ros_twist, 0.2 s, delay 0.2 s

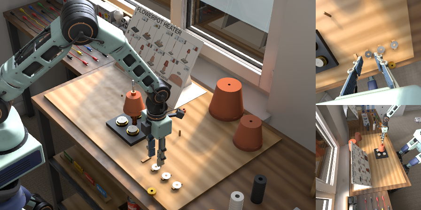R 431 -256 76, -1 0 -100, -18 -98 0, 43. Base. Camera -378 -1082 1217, 55 56 -62, 71 -70 0

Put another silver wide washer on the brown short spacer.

twist: {linear: {x: 0.000, y: -0.001, z: -0.075}, angular: {x: 0.00, y: 0.00, z: 0.00}}
gripper: {position: 0.043}
cmd_vel: {linear: {x: 0.000, y: 0.000}, angular: {z: 0.00}}
